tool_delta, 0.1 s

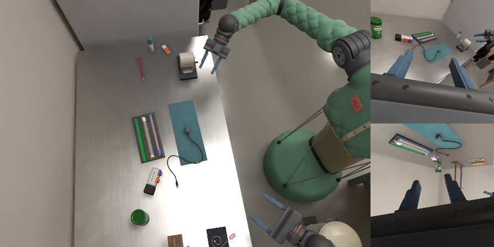R 77 1048 703, -45 50 -75, 90 23 -38, 48. L 232 977 98, -74 26 62, 59 -20 78, 72. Camera 2122, -2 92 39, 100 2 0

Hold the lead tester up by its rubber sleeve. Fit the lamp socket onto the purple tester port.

R497502530493508495500 L500491521508494494500
